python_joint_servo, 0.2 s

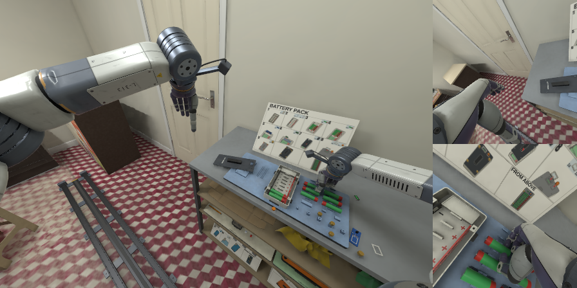R joints 38 89 -55 99 68 -65 67, 432 -553 13, -20 23 -95, 60 -74 -31, 5, tips 17 32 107, 18 60 108, 7 43 68, -10 40 61, -21 39 55. L joints 111 11 -83 82 -106 91 -110, 589 -39 341, 0 0 -100, -100 0 0, 96, tips 15 12 123, 21 -106 124, 4 -106 125, -13 -107 122, -28 -104 102. Torso joints 682. Base. Camera 135 -20 560, 79 -18 -58, -23 -97 0
right.servo_j([0.662, 1.561, -0.961, 1.728, 1.193, -1.133, 1.171])
right.gripper.move(0.005)
right.move_thumb(0.017, 0.032, 0.107)
right.move_index(0.018, 0.060, 0.108)
right.move_middle(0.007, 0.043, 0.068)
right.move_ring(-0.010, 0.040, 0.061)
right.move_little(-0.021, 0.039, 0.055)
left.servo_j([1.945, 0.189, -1.456, 1.429, -1.844, 1.593, -1.920])
left.gripper.move(0.096)
left.move_thumb(0.015, 0.012, 0.123)
left.move_index(0.021, -0.106, 0.124)
left.move_middle(0.004, -0.106, 0.125)
left.move_ring(-0.013, -0.107, 0.122)
left.move_little(-0.028, -0.104, 0.102)
torso.move(0.682)
base.move(0.000, 0.000, 0.000)

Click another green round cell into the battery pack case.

right.servo_j([0.662, 1.558, -0.961, 1.725, 1.196, -1.135, 1.168])
right.gripper.move(0.000)
right.move_thumb(0.018, 0.043, 0.100)
right.move_index(0.020, 0.049, 0.102)
right.move_middle(0.007, 0.043, 0.066)
right.move_ring(-0.010, 0.041, 0.059)
right.move_little(-0.021, 0.039, 0.054)
left.servo_j([1.945, 0.188, -1.456, 1.427, -1.844, 1.593, -1.921])
